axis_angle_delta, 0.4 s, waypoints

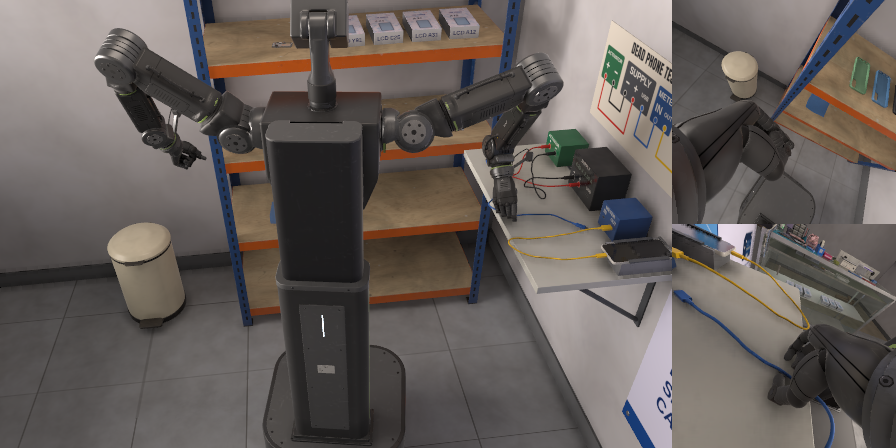R 178 -504 0, -3 -29 -96, -99 10 0, 13, tips 14 22 91, 14 58 91, 6 36 63, -8 34 55, -18 33 49. L 273 393 113, 25 -78 -57, -52 -60 60, 0, tips 18 -37 68, 15 -40 105, 5 -37 63, -8 -33 56, -19 -32 50. Base. Camera -1220 -173 1026, 79 10 -60, 9 -99 -4

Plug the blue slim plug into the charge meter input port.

right position: -0.1 -0.3 2.3; rotation: 0.63 -0.33 -0.71 0.7; thumb: -0.1 0.0 0.0; index: 0.0 0.0 0.0; middle: 0.0 0.0 0.0; ring: 0.0 0.0 0.0; little: 0.1 0.0 0.1
left position: 0.0 0.0 0.0; thumb: 0.0 0.0 0.0; index: 0.0 0.0 0.0; middle: 0.0 0.0 0.0; ring: 0.0 0.0 0.0; little: 0.0 0.0 0.1
base: 0.0 0.0 0.0
